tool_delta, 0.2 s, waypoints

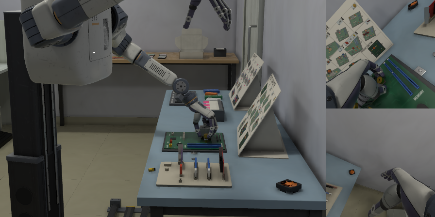R 123 95 1454, 0 100 0, 96 0 -29, 96, tips 15 -12 123, 21 106 124, 4 106 125, -13 107 122, -28 104 102. L 169 582 2025, 0 100 0, -96 0 27, 26, tips 15 -28 124, 24 -67 125, 6 -71 126, -10 -40 66, -21 -39 60. Base. Camera 1431, 0 23 97, 100 0 0

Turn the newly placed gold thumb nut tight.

R500499500500500500500 L494493500500500500497t500500500i500501499m500506498r500500500l500500500 B500500500
